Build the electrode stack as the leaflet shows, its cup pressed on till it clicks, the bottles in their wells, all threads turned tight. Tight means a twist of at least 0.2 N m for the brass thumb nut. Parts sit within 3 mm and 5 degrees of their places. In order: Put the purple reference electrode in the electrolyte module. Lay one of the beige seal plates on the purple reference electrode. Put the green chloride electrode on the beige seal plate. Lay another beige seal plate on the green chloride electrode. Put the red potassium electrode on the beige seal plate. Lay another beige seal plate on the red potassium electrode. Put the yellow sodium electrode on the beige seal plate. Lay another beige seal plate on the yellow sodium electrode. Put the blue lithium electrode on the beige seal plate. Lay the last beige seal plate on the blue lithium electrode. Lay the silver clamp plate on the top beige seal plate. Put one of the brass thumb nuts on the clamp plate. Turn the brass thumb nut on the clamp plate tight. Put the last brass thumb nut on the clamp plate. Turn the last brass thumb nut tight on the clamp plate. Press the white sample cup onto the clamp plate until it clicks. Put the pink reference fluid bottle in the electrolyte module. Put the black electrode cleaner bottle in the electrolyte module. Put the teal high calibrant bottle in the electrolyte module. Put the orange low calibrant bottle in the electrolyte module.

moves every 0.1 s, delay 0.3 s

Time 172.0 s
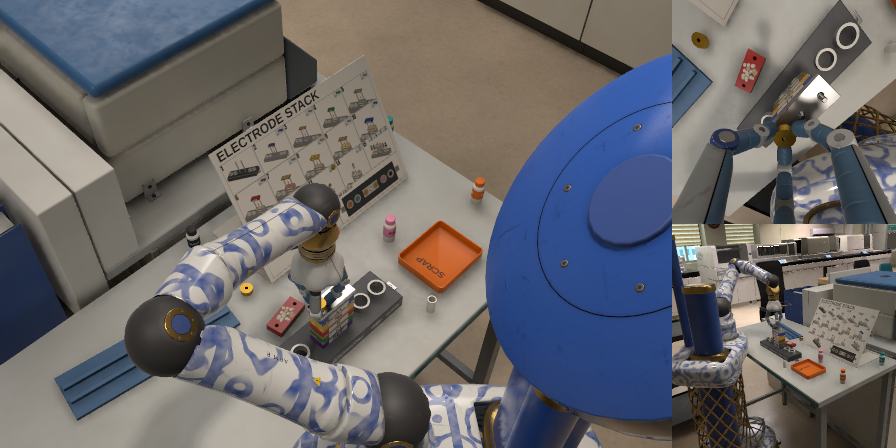C550 R494774437500600500581500441020t500483646i516509647m484510646e451694370

Rt500504498i494497497m505496497
Rt500501499i498499499m502499499
R500499500500497500500t500499500i501500500m500501500
R500497500500487500500i501500500m499501500
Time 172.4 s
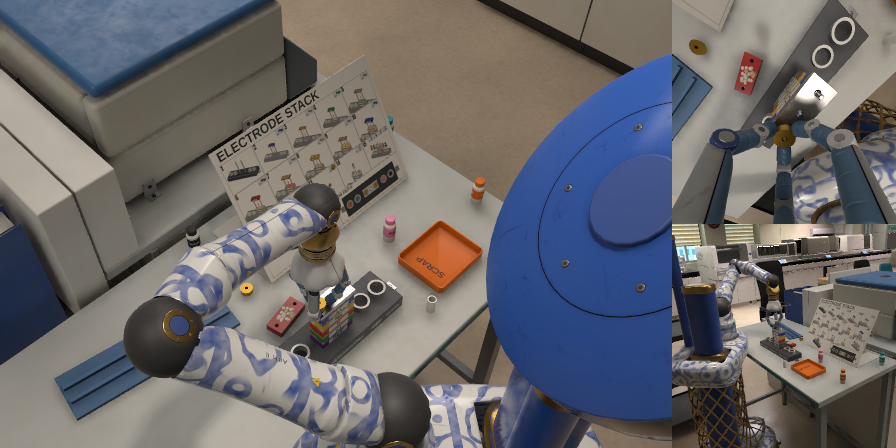C550 R494774437500600500579500439021t500482646i516509647m483510646e451695370

R500495500500475500500t500499500i502500500m499501500
R500496500500459500500t500498500i502501500m498501500
R500498500500446500500t500497500i502501500e522473496
R500499500500440500500
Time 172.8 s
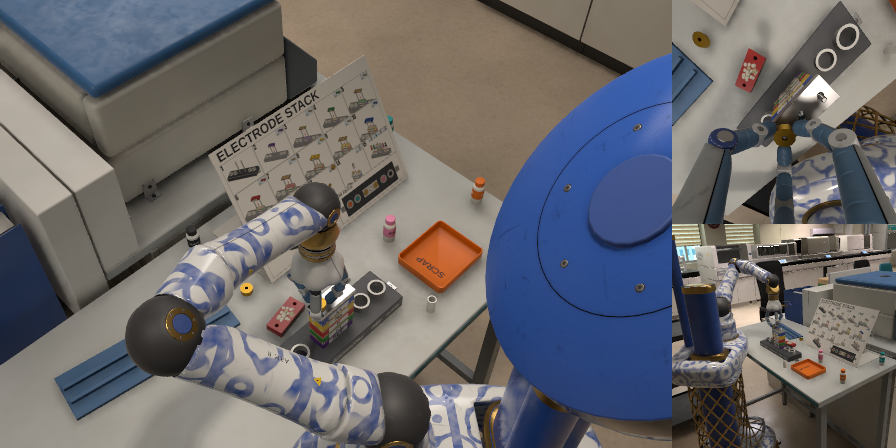C550 R494774437500600500586500449024t500481647i518510647m482511646e452694370

R500500500500439500500t500498500
R501500500500439500500
R501500500500439500500
R500499500500439500500e537475501
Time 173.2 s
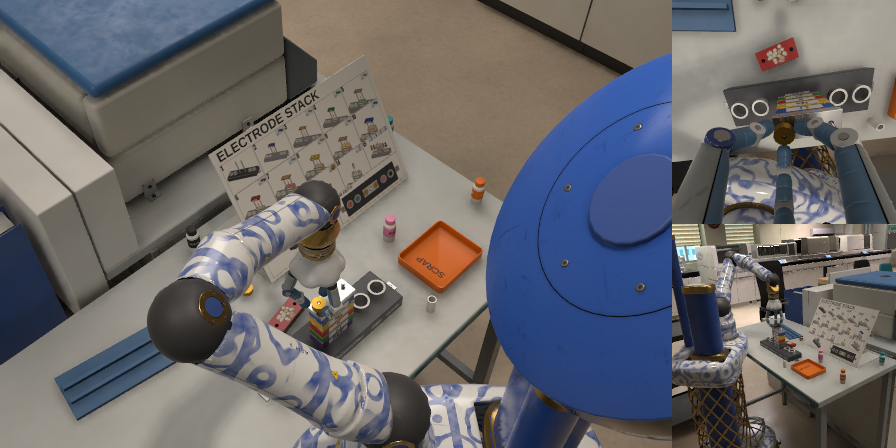C550 R494773437500600500597500524029t500478647i520511647m480512647e461683368

R500499499500438500500
R499500500500438500500
R500500500500439500500
R500500500500439500500
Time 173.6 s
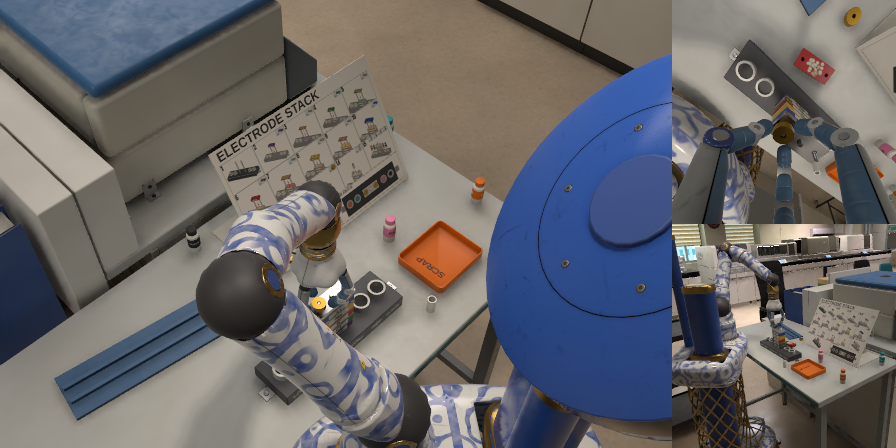C550 R494773437500600500543500590029t500477647i520511647m480512647e476671368

R500500500500439500500e540487510
R500499500500439500500
R499499500500439500500
R500500500500439500500
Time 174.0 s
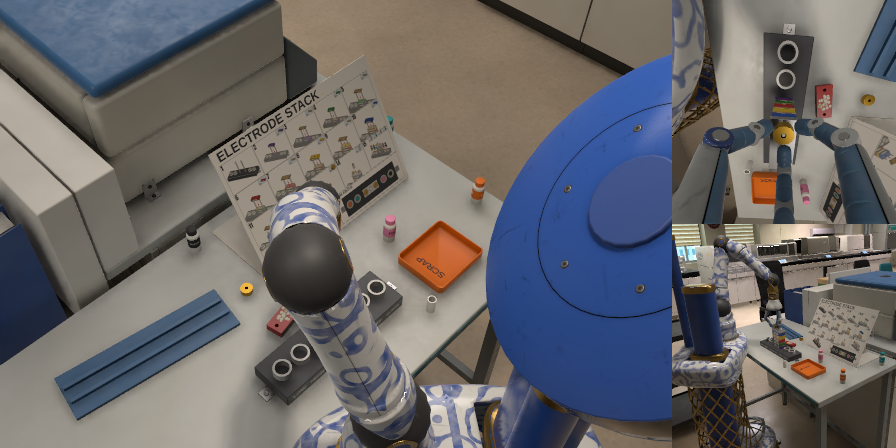C550 R494773437500600500456500590029t500477647i520511647m480512647e495662371

R500500500500440500500
R500500500500440500500
R500500500500439500500
R500500500500438500500
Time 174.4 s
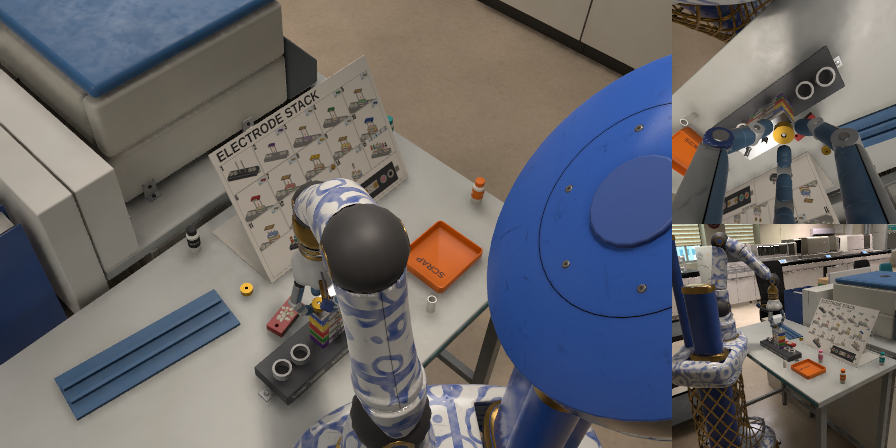C550 R494773437500600500403500523029t500477647i520511647m480512647e510659376

R499500500500439500500
R500500500500439500500
R500500500500441500500
R500502499500451500500
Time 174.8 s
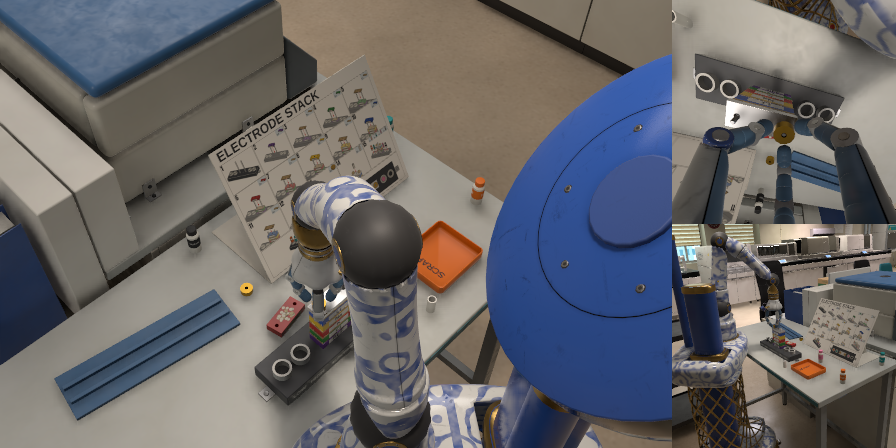C550 R494773437500600500421500439029t500477647i520511647m480512647e513658377

R500505499500464500500t500503500i497498500m502498500
R500504500500481500500t500505500i495497500m504497500
R500501500500493500500t500505500i495497500
R500500500t500501500i499500500m504498500
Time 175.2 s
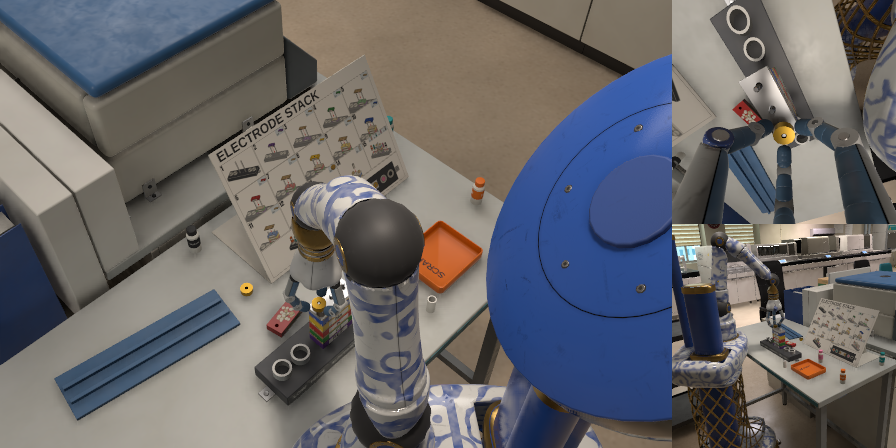C550 R494774437500600500486500401029t500477647i520511647m480512647e514658377

Ri499500499m505498500
Rt500504498i494497497m503498498
Rt500508497i490494495m507496496
Rt500508497i489493495
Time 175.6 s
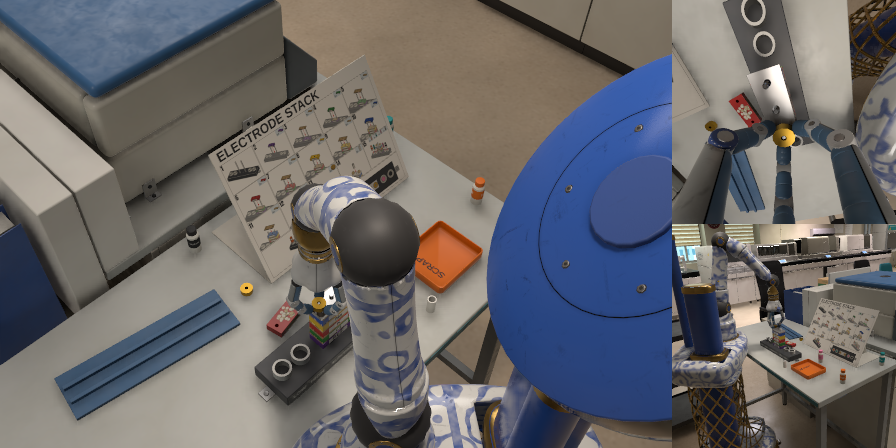C550 R494774437500600500497500400023t500480647i517510648m484509647e513659378

Ri491494496
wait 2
R500500500500512500500
R500500500500525500500
R500500500500539500500e495500498
R500500500500550500500i490494495m507495496
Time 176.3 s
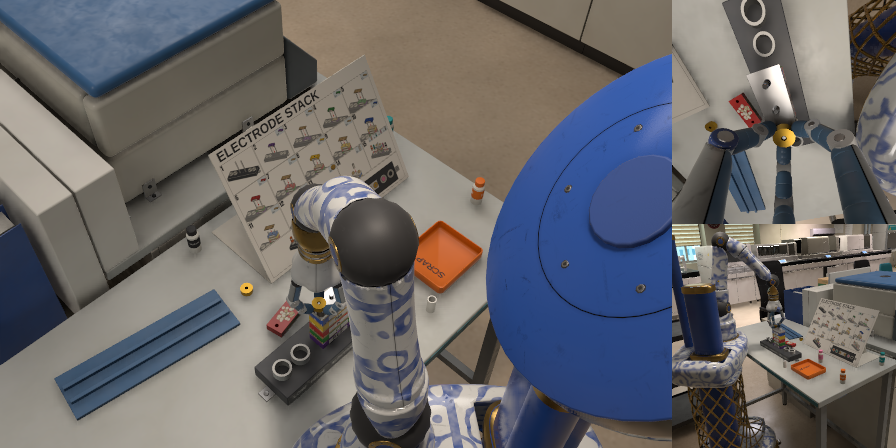C550 R494774437500600500496500400021t500481647i516509647m484509646e512659378

R500500500500556500500t500508497i489494495m508494496
R500499500500557500500t500509496i488493494m509494495
R500499500500557500500t500510496i487493494m510493495e488501496
R500500500500557499500
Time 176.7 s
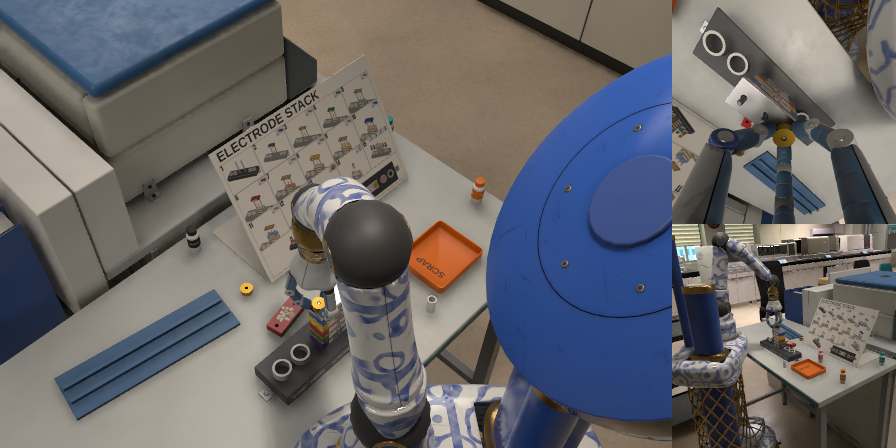C550 R494774437500600500439500421020t500481647i516509647m485509646e511659377

R499500500500556499500
R500500500500556500500
R500500500500557500500e469508491
R500500500500557500500
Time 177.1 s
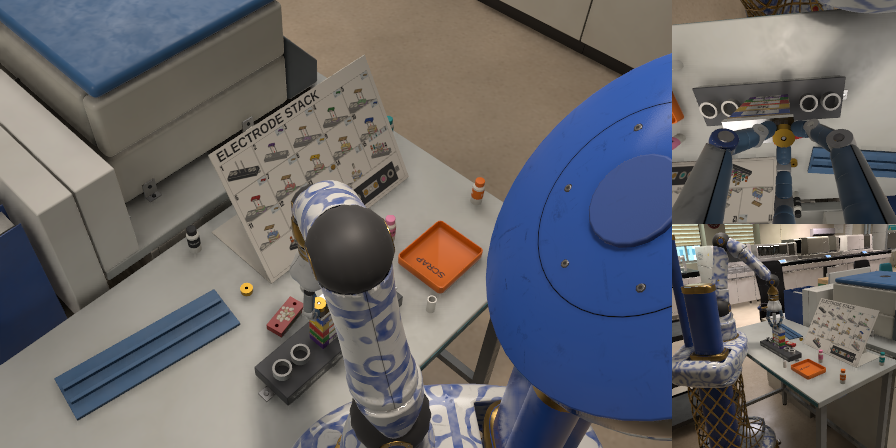C550 R494774437501600500400501491020t500482647i516509647m484509646e506659376

R500500500500556500500e460514490
R500500500500556500500
R500500500500557500500
R500499500500557500500
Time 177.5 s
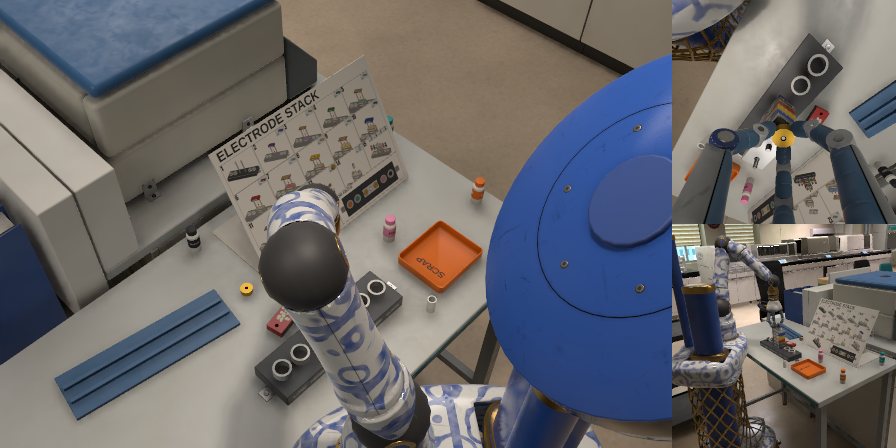C550 R494774437500600500426500567020t500482647i515509647m484508646e494662372

R500500500500556500500
R500500500500556499500e462526497
R500499500500557499500
R500500500500557500500
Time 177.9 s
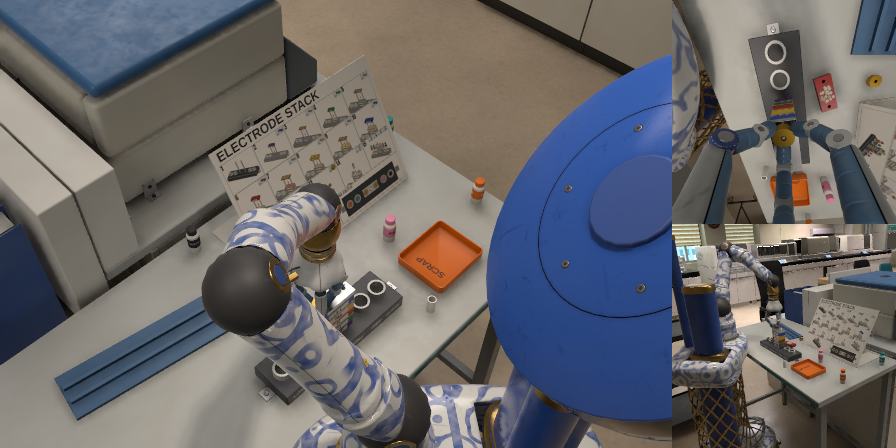C550 R494774437500600500498500600020t500482647i515509647m484509647e478670369

R501500500501556500500e470529501
R500499501500556500500t500508496i490495495m508493495
R500500501500557500500t500509496i488496495m508492495
R500500501500557500500t500508496i489498495m506491495e477530504
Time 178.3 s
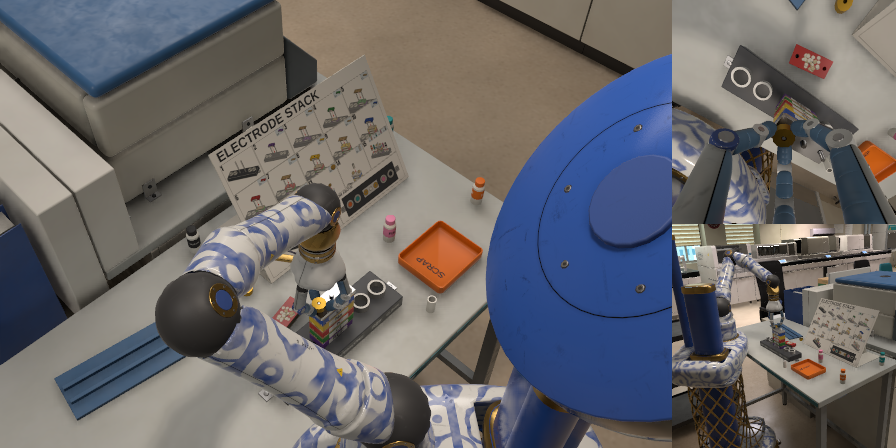C550 R494775437500600500572500569020t500482647i516508647m485510647e463681369

R500499499500557500500t500507497i490502497m504488496
R500499499500554500500t500508497i488503496m505486495
R501500500500538500500t500506498i489503497m505488496e488520504
R500500500500521500500t500507497i488503496
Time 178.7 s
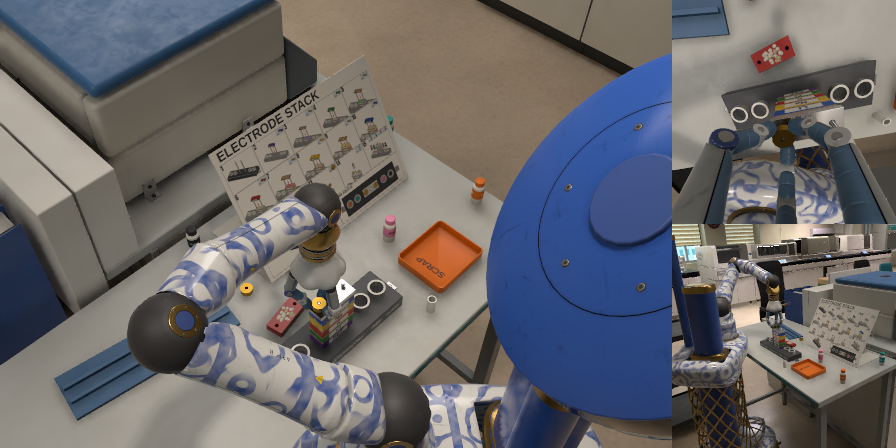C550 R494775437500600500600500495021t500482646i517505647m486513646e452693370

R500500500500497500500t500508496i488503496m506486494
R500500500
Rt500508497i489498496
Ri491497497
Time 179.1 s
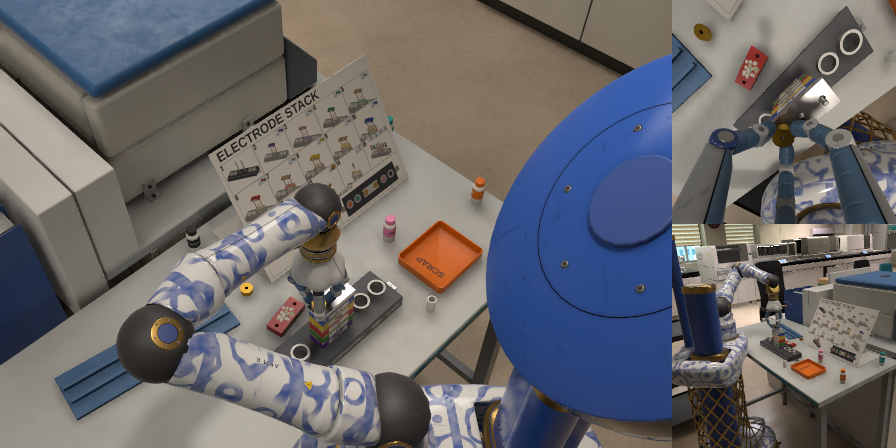C550 R494774437500600500587500451020t500482647i515508647m485511647e447702371

hold
Rt500510495i488495494m511489493
Rt500518491i479490488m521485486
Rt500525486i471485480m529481478
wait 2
R500499500500508500500i473484480
R500499500500515500500m529481478
R500499500500519500500
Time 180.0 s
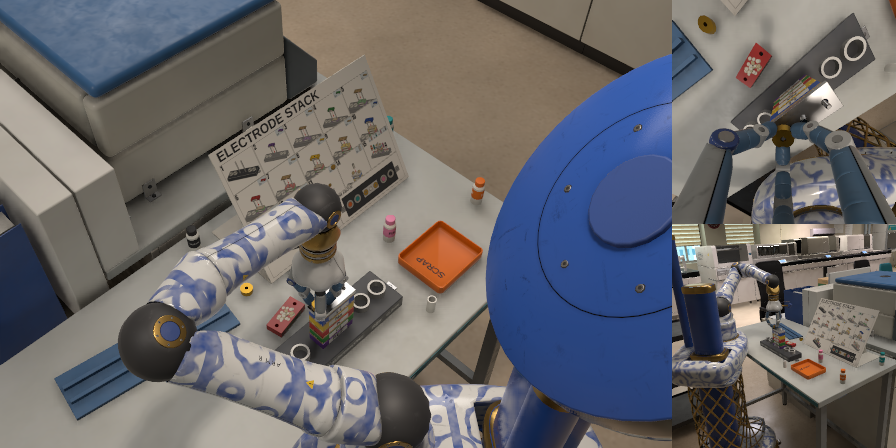C550 R494775437500600500591500458019t500483646i513509646m483508646e448700371

R500499500500518500500
R500499500500512500500i470487480m526479479
hold
hold
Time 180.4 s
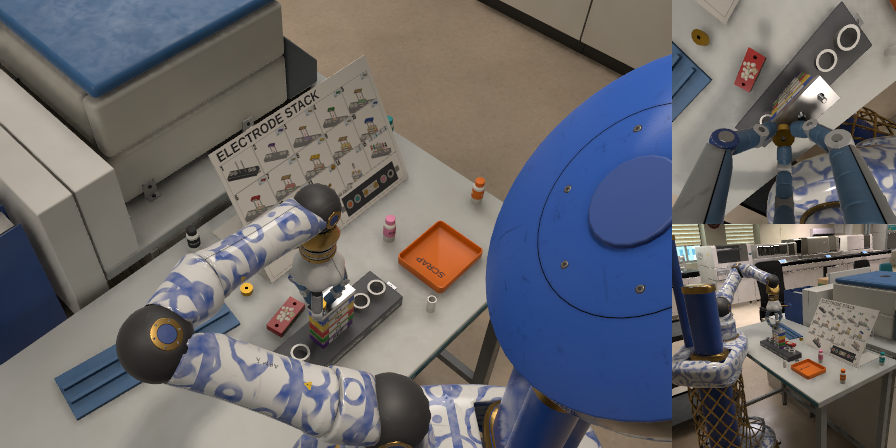C550 R494775437500600500582500443018t500482646i515507647m485510646e447702372

R500499501500507500500i469489479m525477479
R500499501500515500500
R500499500500519500500
R501499500500518500500e495511504
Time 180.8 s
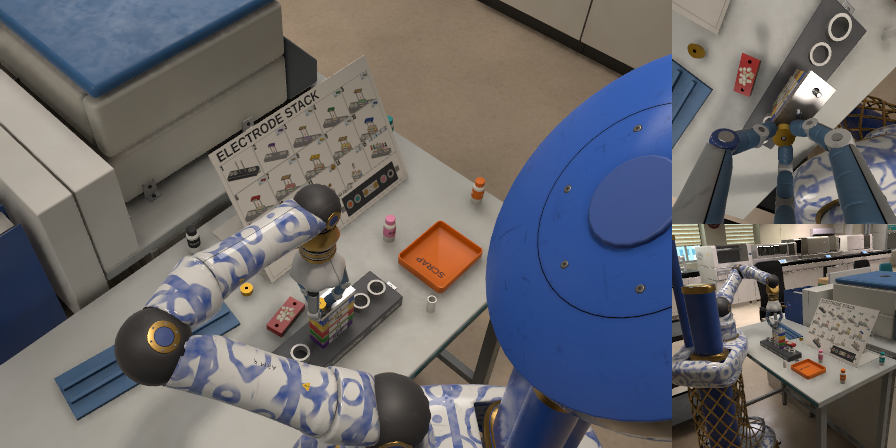C550 R494775437500600500576500435018t500482646i516507647m486510646e446703372

R501499501500511500500i468489479m524476479
hold
hold
R500499501500495500500t500519490i475492486m521484485
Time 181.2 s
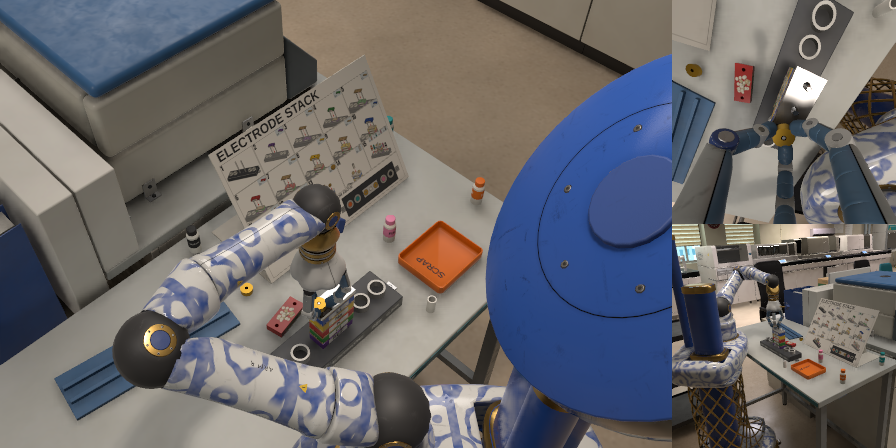C550 R494775437500600500560500420018t500482646i516507647m486510646e444707372

R500499500500490500500t500507497i491497496m507493496
R501499500500492500500t500499500i501500500m499500500
Rt500499500i501500500m499500500
R500500501t500499500i501500500m499501500
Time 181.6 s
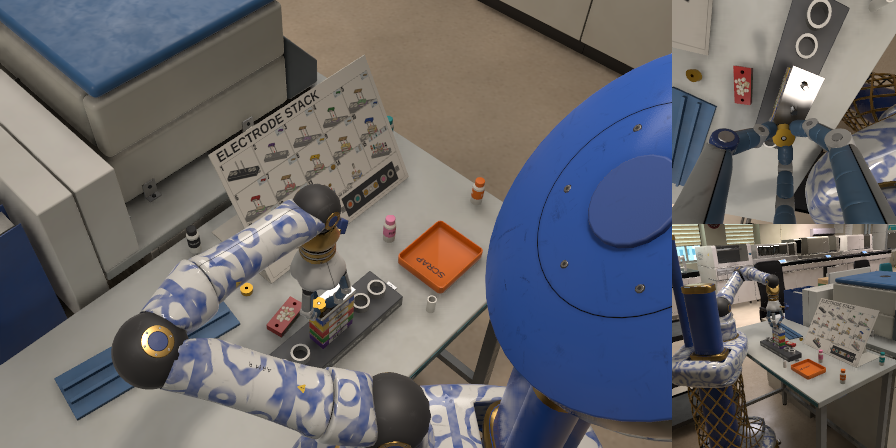C550 R494775437500600500560500420019t500483646i516507647m486510646e444707373

Rt500498499i502501499m499501499
R500500500t500497499i503502499m498501499
hold
R500498500t500498500i503502500m498501500
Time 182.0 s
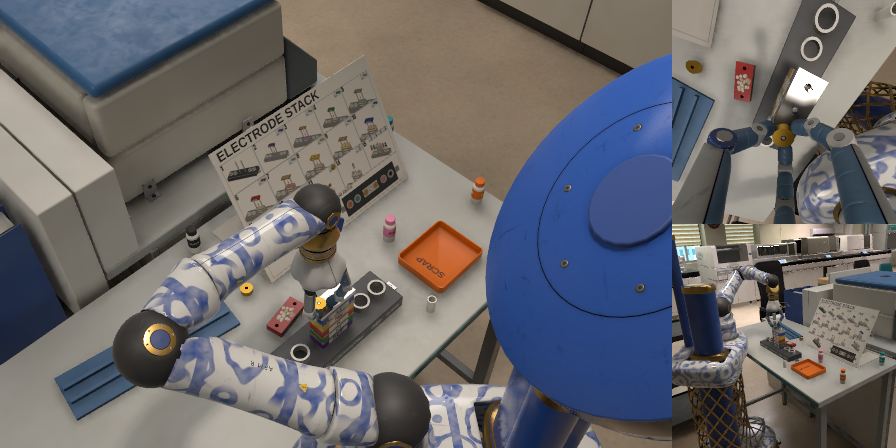C550 R494774437500600500565500424023t500480647i517508647m483511647e445706372

R499486500t500496501i504503501m496502501
R497474499500498500500m496501501
R491468497500485500500i502503500
R484467495499471500500m498500500e511481479
